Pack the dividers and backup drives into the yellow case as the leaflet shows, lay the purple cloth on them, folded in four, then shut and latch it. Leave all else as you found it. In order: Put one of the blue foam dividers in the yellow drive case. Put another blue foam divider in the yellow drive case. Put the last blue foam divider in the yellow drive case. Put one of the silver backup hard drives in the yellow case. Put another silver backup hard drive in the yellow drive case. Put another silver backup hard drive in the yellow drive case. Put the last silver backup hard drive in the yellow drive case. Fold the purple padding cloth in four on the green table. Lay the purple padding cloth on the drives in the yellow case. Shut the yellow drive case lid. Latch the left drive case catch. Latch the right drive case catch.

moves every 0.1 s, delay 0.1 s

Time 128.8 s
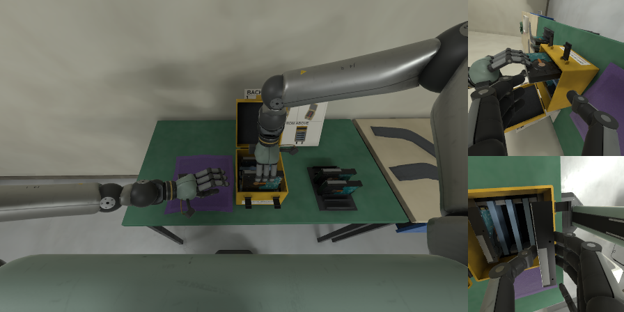C556 R527636322500597475499475403020t500480644i523518646m500518647r477518646e588531315 L488636313588537529465593488069t500544645i523457646m500457647r477457646e364567268 E500555

hold
hold
R502505499499500500500
R502513499
R503518500
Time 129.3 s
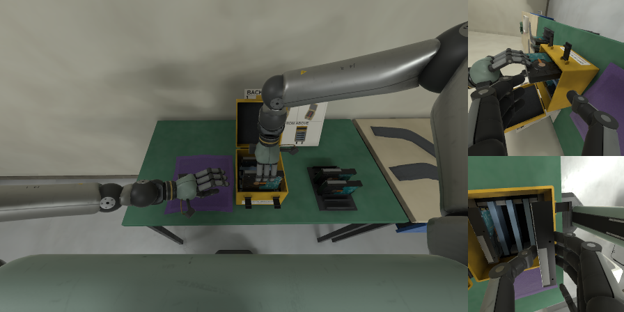C556 R528638322500597474499474403020t500480644i523518646m500518647r477518646e587533316 L488636313588537529465593488069t500544645i523457646m500457647r477457646e364567268 E500555

R503518500
R502515500
R501512499
R501508500501500501500
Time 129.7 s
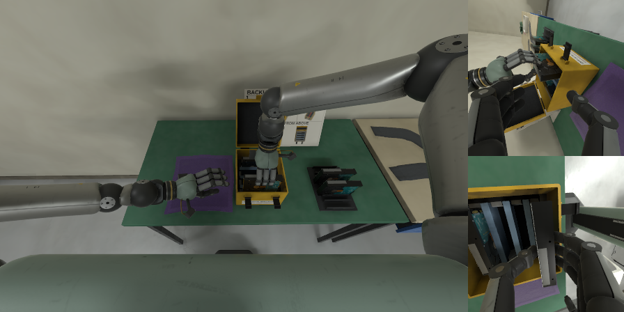C556 R528646322500597474499474403020t500480644i523518646m500518647r477518646e586538317 L488636313588537529464593488069t500544645i523457646m500457647r477457646e364567268 E500555

R501505500
R501503501
R501502502
R500504501
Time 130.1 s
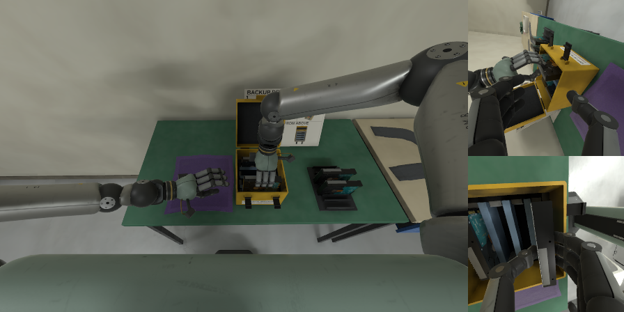C556 R528649323499597475499475403020t500480644i523518646m500518647r477518646e586540317 L488636313588537529465593488069t500544645i523457646m500457647r477457646e364567268 E500555

R500506499
R501510498
R501513498
R501513498499500500500
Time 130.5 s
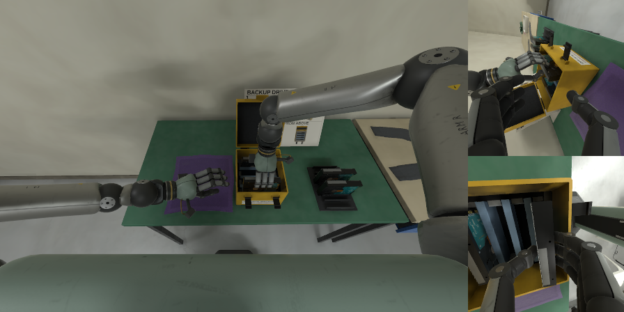C556 R528654323499597475499475403020t500480644i523517646m500518647r477518646e586543318 L488636313588537529465593488069t500544645i523457646m500457647r477457646e364567268 E500555

R501513498498500500500
R501511498497500500500
R501511498497500500500i500485495r500484494e491507503 Le500500501
R501510498496500500500
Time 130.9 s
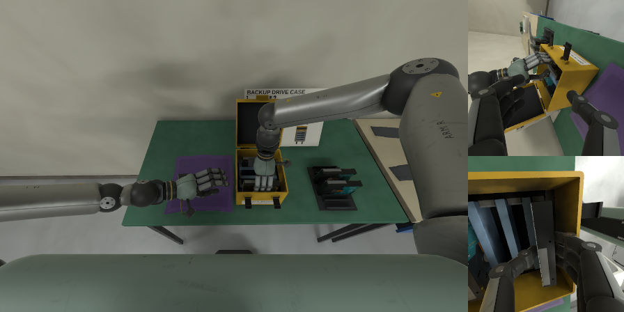C556 R528660323500596471499471404020t500480644i523518646m500518647r477518647e583547319 L488636313588537529465593488069t500544645i523457646m500457647r477457646e364567268 E500555

R501509498496500500500
R500506498
hold
R501501498
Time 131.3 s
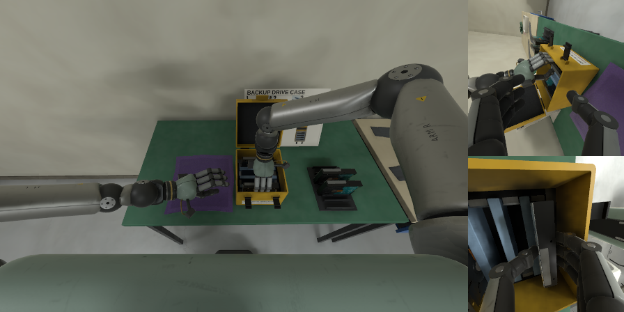C556 R528663323500595468500468405020t500481644i523518647m500519647r477519647e581549319 L488636313588537529465593488069t500544645i523457646m500457647r477457646e364568268 E500555

hold
R501502498t500519492i500487496m500486495r500487495
R501501498t500507498i500496499m500495499r500495499
Rt500499500i500501500m500501500r500501500
hold
Rt500499500
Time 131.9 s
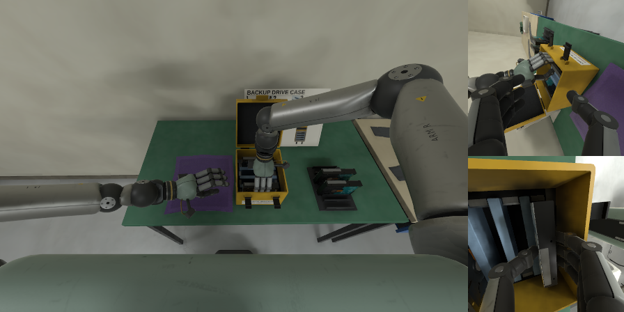C556 R528663323500595468500468405023t500480644i523520647m500520648r477521647e581549319 L488636313588537529465593488069t500544645i523457646m500457647r477457646e364568268 E500555

R501500499t500499500i500500499m500500499r500500499
Rt500497500i500502500m500502500r500502500
Rt500497500i500503500m500503500r500503500
R501498499t500497500i500503500m500503500r500503500
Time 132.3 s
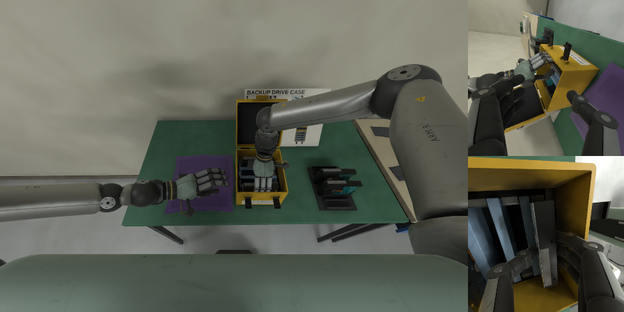C556 R528663323500595468499468405026t500478644i523521647m500521647r477522647e581549319 L488636313588537529465593488069t500544645i523457646m500457647r477457646e364568268 E500555

R501491499t500499500i500503500m500503500r500503500
R501483500t500501500i500503500r500503500
R501474501i500503500
R503468502t500499500i500504500m500503500r500503500
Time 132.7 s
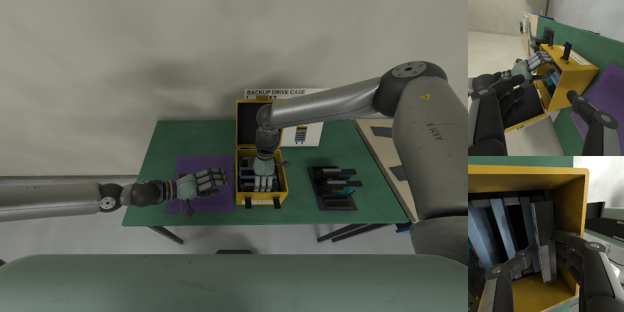C556 R528657323500595468499468405030t500477644i523524647m500524647r477525647e583545319 L488636313588537529465593488069t500544645i523457646m500457647r477457646e364568268 E500555

R518470503502500500500t500495501i500505500m500505500r500504500
R534476503505500500500i500503500m500504500
R550485502508499500500t500495501r500502500e542481480
R560494500509499500500m500500499e548485474
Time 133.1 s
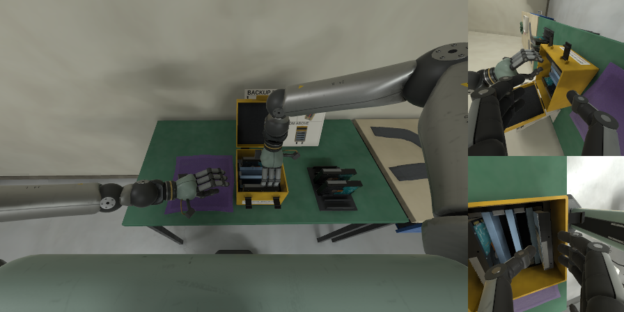C556 R538647325500596473500473404037t500473645i523528647m500528647r477528647e596536313 L488636313588537529465593488069t500544645i523457646m500457647r477457646e364568268 E500555

R563499499510499500500
R562501498510499500500e554507464
R561502498509500499500
R562502498509500499500e547512456
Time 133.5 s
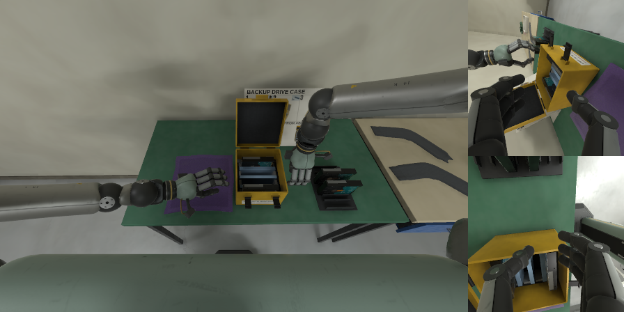C556 R564646325499599487501487401039t500471645i523528647m500528646r477528647e619536297 L487636313588537529464593488069t500544645i523457646m500457647r477457646e364567268 E500555

R562501498508499499500e544514452
R562501497507500499500
R560500498506500500500e529514454
R560500498505500500500e525515454
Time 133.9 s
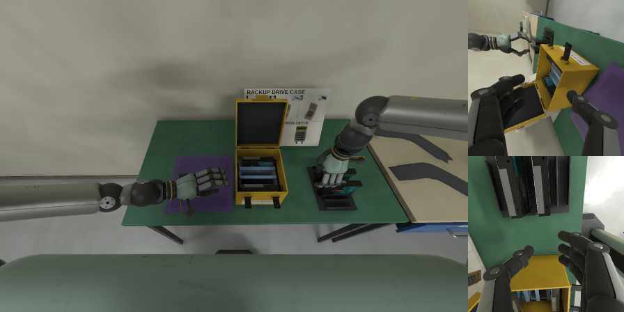C556 R591647326499600499501499400039t500471645i523528647m500528646r477528647e637543275 L487636313588537529464593488069t500544645i523457646m500457647r477457646e364567268 E500555

R555501498504500499500
R548502498504500499500
R528508499
R510514499
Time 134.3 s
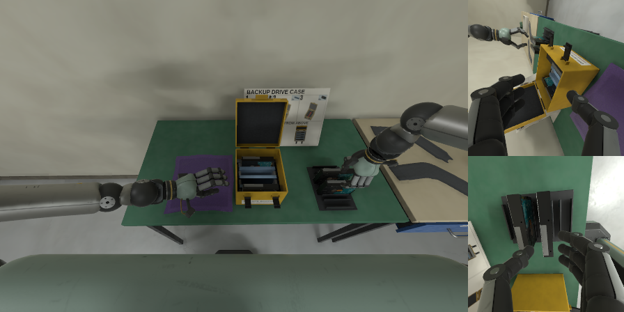C556 R614649326499600506501506400039t500471645i523528647m500528646r477528647e642547262 L487635313588538529464593488069t500544645i523457646m500457647r477457646e363567268 E500555

R501511499
hold
hold
hold
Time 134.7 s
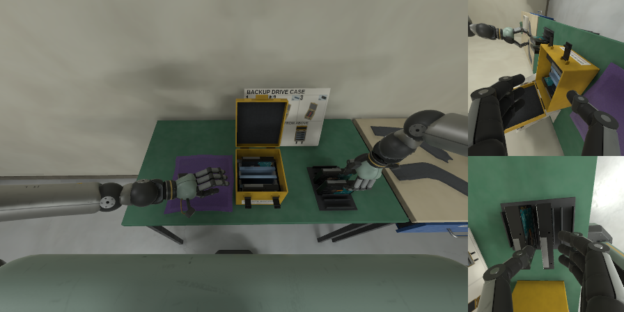C556 R614652326500600506501506400039t500471645i523528647m500528646r477528647e642547262 L487635313588538529464593488069t500544645i523457646m500457647r477457646e364567268 E500555

hold
hold
R498499500
R497499500
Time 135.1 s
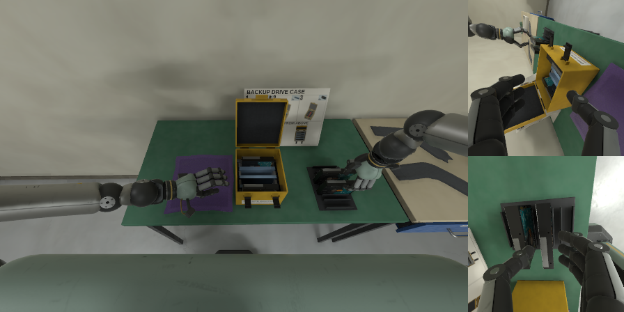C556 R614652326500600506501506400039t500471645i523528647m500528646r477528647e642547263 L487635313588538529464593488069t500544645i523457646m500457647r477457646e363567268 E500555

hold
hold
hold
R500505499
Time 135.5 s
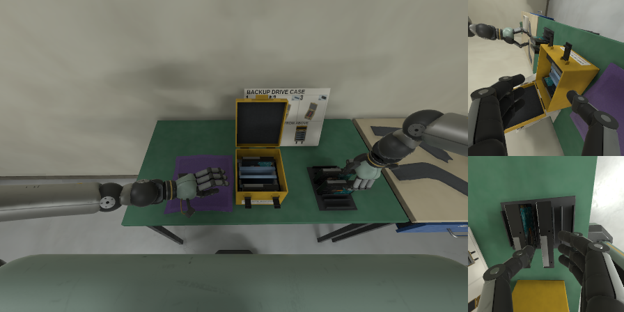C556 R614652326500600506501506400039t500471645i523528647m500528646r477528647e642547263 L487635313588538529464593488069t500544645i523457646m500457647r477457646e363567268 E500555

R499512499501500500500
R499517499e499510504 Le500499501
R499519499
R499518500
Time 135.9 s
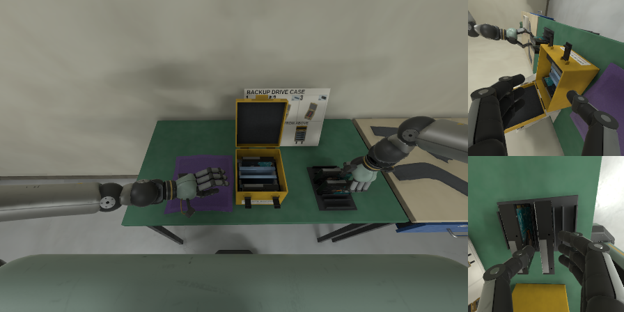C556 R614660326500600506501506400039t500471645i523528647m500528646r477528647e642551264 L487636313588538529464593488069t500544645i523457646m500457647r477457646e364567268 E500555

R499513500501500500500
R499506499
hold
hold
